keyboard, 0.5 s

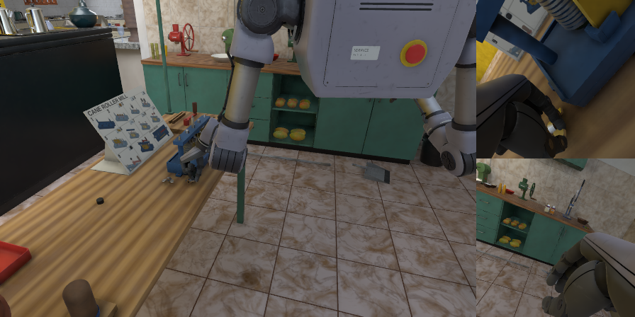R 603 325 1098, -14 92 38, 42 -29 86, 14, tips 15 32 124, 22 61 125, 5 61 125, -11 40 66, -27 38 60. L -170 622 972, 5 95 -30, 93 -15 -33, 0, tips 14 -36 124, 21 -56 125, 5 -44 66, -11 -40 59, -27 -38 54. Base. Camera 645, 0 48 88, 100 -1 0

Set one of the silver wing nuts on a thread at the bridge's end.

L> a4 r21 s17 i2 e7 j2 thumb 1 -2 -1 index 0 2 -1 middle 0 -1 -3 ring 0 -1 -2 little 0 -1 -2
